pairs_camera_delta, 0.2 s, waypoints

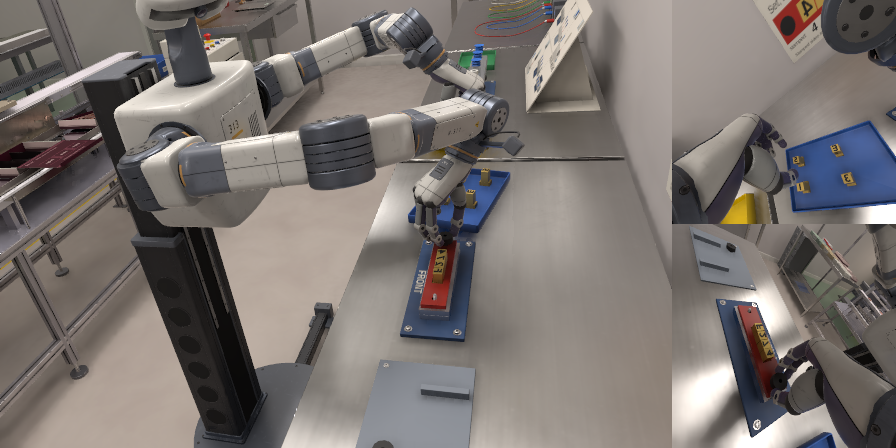R 196 18 1010, 16 86 49, -89 34 -31, 21, tips 15 28 124, 24 64 126, 6 64 125, -10 40 65, -21 40 58. L 269 -205 1162, 14 85 51, -95 -2 31, 22, tips 15 -21 124, 15 -73 125, 6 -43 74, -10 -40 66, -21 -39 60. Base. Camera 612, -14 -85 -51

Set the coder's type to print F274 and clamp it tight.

R: position x=+0 y=+0 z=+0 rotation rx=+0.1 ry=+0.4 rz=+0.3 grip=-15 thumb thumb_x=+1 thumb_y=+10 thumb_z=-2 index index_x=-1 index_y=-7 index_z=-2 middle middle_x=+0 middle_y=-4 middle_z=-2 ring ring_x=+0 ring_y=+0 ring_z=-3 little little_x=+1 little_y=+0 little_z=-2 | L: position x=+0 y=+0 z=+0 grip=-1 thumb thumb_x=+0 thumb_y=+1 thumb_z=+0 index index_x=+0 index_y=+0 index_z=+0 middle middle_x=+0 middle_y=+0 middle_z=+0 ring ring_x=+0 ring_y=+0 ring_z=+0 little little_x=-1 little_y=+0 little_z=-1 | base forward=+0 left=+0 turn_left=+0.0
